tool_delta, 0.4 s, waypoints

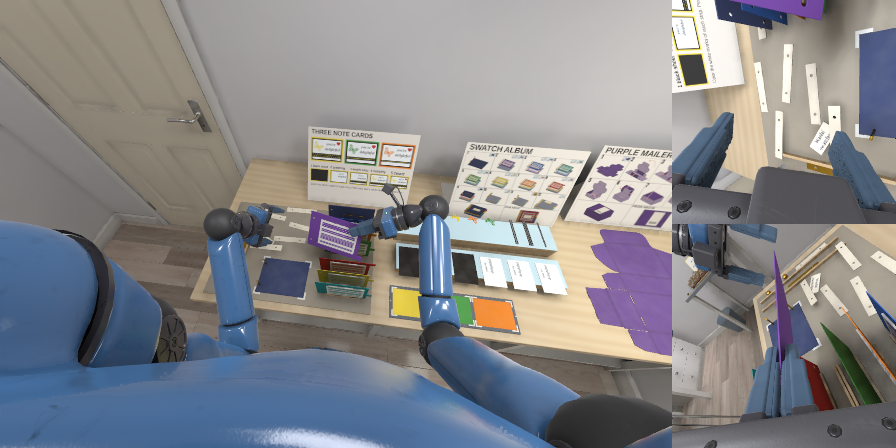R 54 625 379, -88 48 0, 26 47 84, 5. L -195 653 414, 26 82 51, -38 57 -73, 94. Base. Head 11 57. Camera 860, 0 84 54, 100 0 0

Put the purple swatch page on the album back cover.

R515513546515509549495 B500500500 E500500
